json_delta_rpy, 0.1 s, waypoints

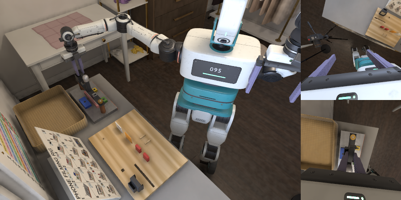R 125 -761 216, 0 0 -100, -86 52 0, 21. L 325 183 536, 0 0 -100, 0 -100 0, 128. Base. Camera 915 -40 1052, -63 -22 -75, -32 95 -1

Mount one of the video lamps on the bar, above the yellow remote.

{"right": {"position": {"x": -0.6, "y": 2.0, "z": -2.4}, "rotation": {"roll": -0.2, "pitch": -0.2, "yaw": 0.0}, "grip": 0.13}, "left": {"position": {"x": 0.2, "y": 0.0, "z": 0.3}}, "base": {"forward": -0.1, "left": -0.2, "turn_left": 0.0}}
